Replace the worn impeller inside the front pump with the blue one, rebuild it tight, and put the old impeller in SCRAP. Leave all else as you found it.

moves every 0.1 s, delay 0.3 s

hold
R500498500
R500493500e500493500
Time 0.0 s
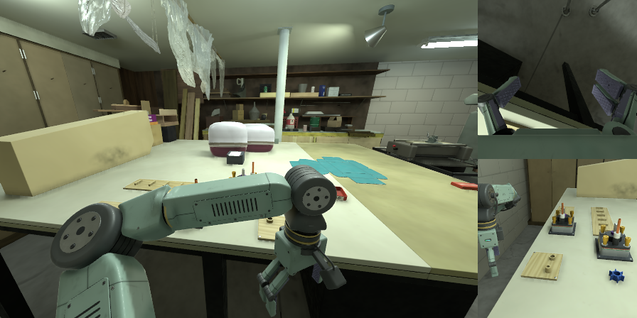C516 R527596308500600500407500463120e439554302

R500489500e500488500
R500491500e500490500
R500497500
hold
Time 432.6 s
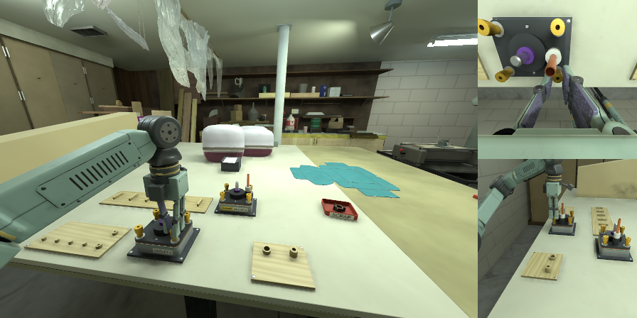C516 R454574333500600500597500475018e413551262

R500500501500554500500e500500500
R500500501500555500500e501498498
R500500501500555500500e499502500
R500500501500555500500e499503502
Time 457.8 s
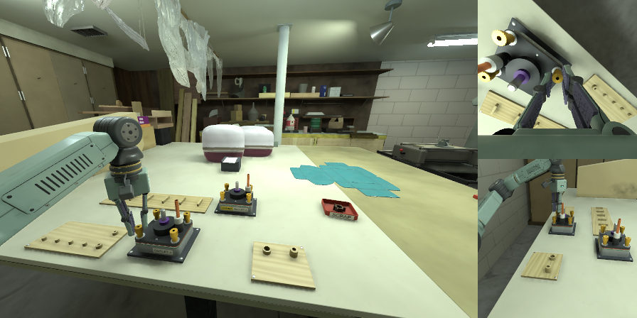C516 R429574337500600500413500451017e411554258

R501500500500521500500e500501500
R501500500500526500500e500500500
R501500500500525500500
R501500499500515500500e500499501
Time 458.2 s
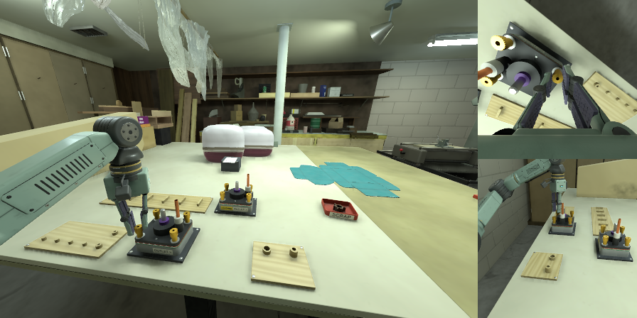C516 R429574337499600500408499461018e411554258

hold
hold
hold
R500500500
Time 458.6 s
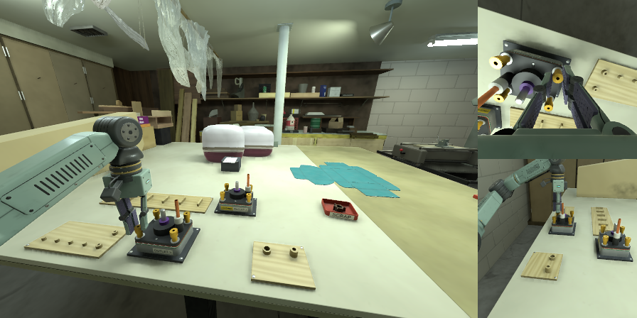C516 R429574336499600500401499488017e411555258

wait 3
R500500500500499500510
R500500500500496500506
R500500500500483500500
R500500500500469499500
R500500500500462499500
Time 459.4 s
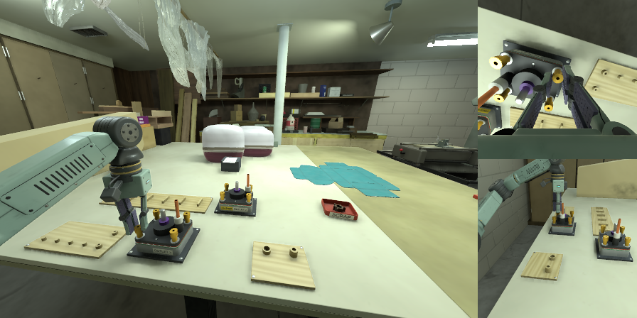C516 R429574337499600500401499487020e410554258

R499500500500460500500
R499499500500461500500
R500499500500464500490e507485492
R500500500500477500500
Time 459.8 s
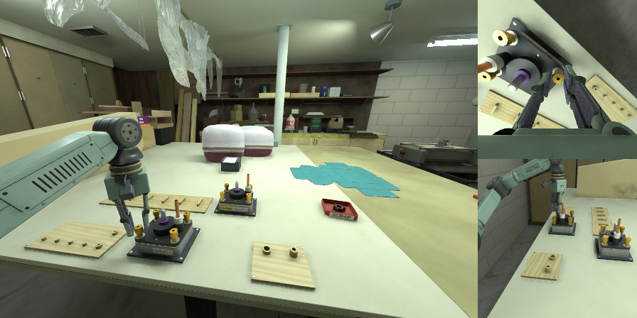C516 R429574337500600500417500444023e412551256

R500500500500492500489
R500500500500510500500
R500500500500524500500
R501500500500531500500
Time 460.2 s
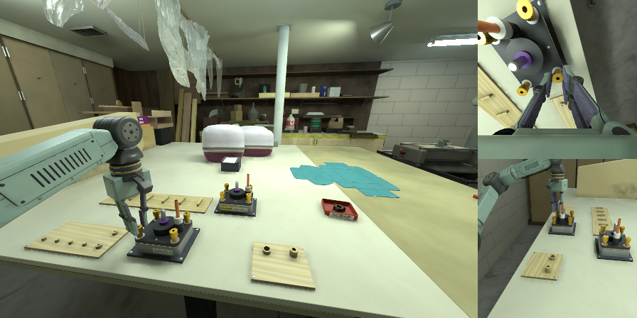C516 R429574337500600500448500414018e414546254

R501500500500533500500
R501500500500533500500
R501500500500532500500
R501500500500532500500
